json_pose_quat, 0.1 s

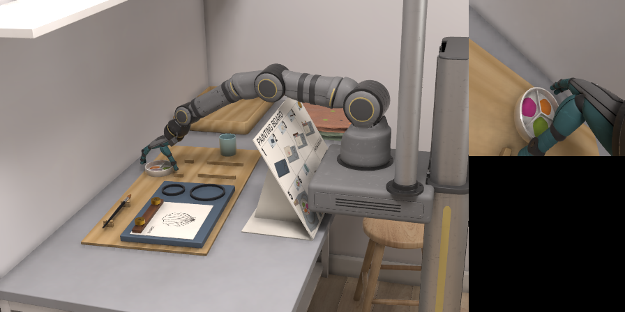R 715 -87 28, 4 -1 -100, 99 -15 4, 81, tips 13 -22 96, 18 100 98, 4 100 99. Base. Camera -179 1725 885, 31 -87 -38, -95 -32 -4
{"arm": {"position": [0.715, -0.087, 0.028], "rotation": [0.017, 0.757, 0.653, 0.012], "gripper": 0.081, "thumb": [0.013, -0.022, 0.096], "index": [0.018, 0.100, 0.098], "middle": [0.004, 0.100, 0.099]}, "base": [0.000, 0.000, 0.000]}

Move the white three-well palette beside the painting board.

{"arm": {"position": [0.715, -0.086, 0.022], "rotation": [0.018, 0.757, 0.653, 0.012], "thumb": [0.013, -0.019, 0.098], "index": [0.018, 0.096, 0.099], "middle": [0.004, 0.098, 0.100]}}
